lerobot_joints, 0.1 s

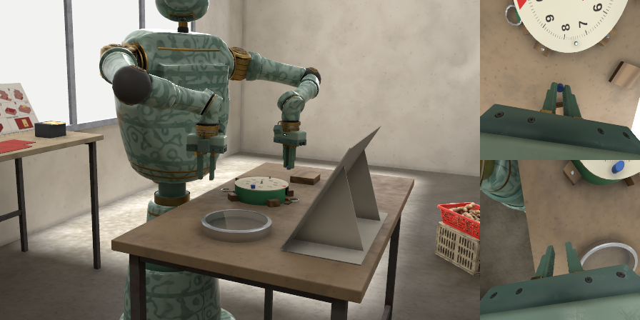R joints 89 31 -107 132 100 -95 8, 298 -104 107, -1 -1 -100, 83 56 -1, 23. L joints 73 70 -95 137 92 -94 5, 306 272 89, 0 1 -100, -100 6 0, 13. Torso joints 345. Base. Camera 1374 -1062 458, -68 70 -21, 71 70 2
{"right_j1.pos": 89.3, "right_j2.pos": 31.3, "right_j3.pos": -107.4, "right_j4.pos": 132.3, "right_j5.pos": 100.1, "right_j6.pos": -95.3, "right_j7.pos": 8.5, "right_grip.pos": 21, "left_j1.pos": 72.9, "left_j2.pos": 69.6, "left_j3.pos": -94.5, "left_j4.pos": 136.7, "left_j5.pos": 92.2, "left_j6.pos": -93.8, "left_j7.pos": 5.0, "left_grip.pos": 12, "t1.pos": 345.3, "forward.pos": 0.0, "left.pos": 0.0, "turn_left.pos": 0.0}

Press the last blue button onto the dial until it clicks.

{"right_j1.pos": 89.3, "right_j2.pos": 31.3, "right_j3.pos": -107.4, "right_j4.pos": 132.3, "right_j5.pos": 100.1, "right_j6.pos": -95.3, "right_j7.pos": 8.5, "right_grip.pos": 21, "left_j1.pos": 72.9, "left_j2.pos": 60.4, "left_j3.pos": -95.7, "left_j4.pos": 138.2, "left_j5.pos": 92.2, "left_j6.pos": -98.6, "left_j7.pos": 5.5, "left_grip.pos": 0, "t1.pos": 345.3, "forward.pos": 0.1, "left.pos": 0.1, "turn_left.pos": 0.0}
